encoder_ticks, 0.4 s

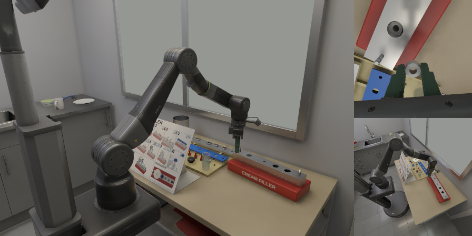R joints 6 52 66 0 62 52, 655 -128 137, 0 0 -100, -85 -52 0, 23. Torso joints 545. Base. Camera -298 -728 665, 65 70 -32, 73 -69 -2
2118,2645,2796,2051,2750,2644,23,545,0,0,2048

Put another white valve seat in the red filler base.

2211,2707,2662,2044,2824,2597,0,545,0,0,2048
